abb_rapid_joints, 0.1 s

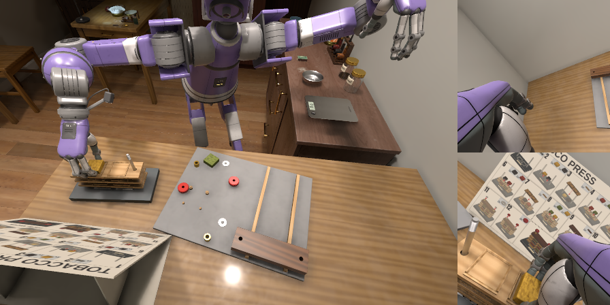R joints 139 113 -95 127 71 -70 34, 378 -463 929, 0 0 -100, 95 -30 0, 35, tips 15 20 124, 24 70 125, 6 71 125, -10 42 56. L joints 160 66 -69 106 96 -110 40, 419 300 1215, 0 0 -100, -100 0 0, 96, tips 15 12 123, 21 -106 124, 4 -106 125, -13 -107 122. Torso joints 331. Base. Camera 837 -228 1438, -61 22 -76, 29 96 4
T_ROB_R: MoveAbsJ [139.4,112.9,-95.4,127.5,70.7,-70.1,34.4], vmax, fine, tool0;
T_ROB_R: g_MoveTo 35.2;
T_ROB_R: Set_thumb [15.3,20.2,124.4];
T_ROB_R: Set_index [23.6,70.2,125.4];
T_ROB_R: Set_middle [5.8,70.7,125.2];
T_ROB_R: Set_ring [-9.9,42.3,56.1];
T_ROB_L: MoveAbsJ [160.1,66.3,-69.3,105.6,95.8,-110.0,40.4], vmax, fine, tool0;
T_ROB_L: g_MoveTo 96.0;
T_ROB_L: Set_thumb [15.1,12.0,123.1];
T_ROB_L: Set_index [21.1,-105.7,124.2];
T_ROB_L: Set_middle [4.0,-106.2,125.3];
T_ROB_L: Set_ring [-12.5,-106.9,121.5];
Set_torso [330.7];
Set_base [0.0,0.0,0.0];

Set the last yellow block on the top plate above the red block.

T_ROB_R: MoveAbsJ [139.4,112.5,-95.3,127.3,70.8,-70.2,34.5], vmax, fine, tool0;
T_ROB_R: g_MoveTo 35.0;
T_ROB_R: Set_thumb [15.3,19.2,124.4];
T_ROB_R: Set_index [23.6,71.2,125.4];
T_ROB_R: Set_middle [5.8,71.7,125.2];
T_ROB_R: Set_ring [-9.9,41.5,56.4];
Set_base [-0.2,-0.1,0.0];
